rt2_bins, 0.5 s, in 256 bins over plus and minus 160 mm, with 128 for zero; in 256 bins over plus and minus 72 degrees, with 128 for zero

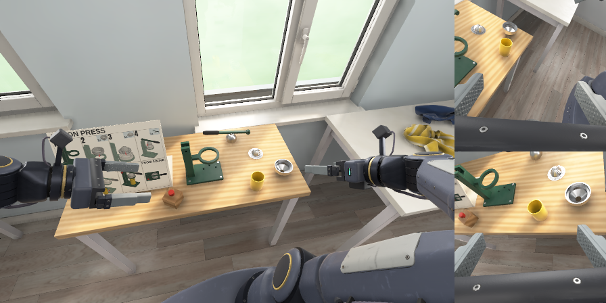R 285 -414 339, 71 22 -66, 0 -95 -32, 110. L 369 63 407, 5 -86 -51, -96 -18 22, 110. Base. Camera 45 -29 802, 63 -24 -74, -36 -93 0

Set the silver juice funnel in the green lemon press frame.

0 189 106 61 115 133 127 0 128 128 128 128 128 128 0 128 128 128
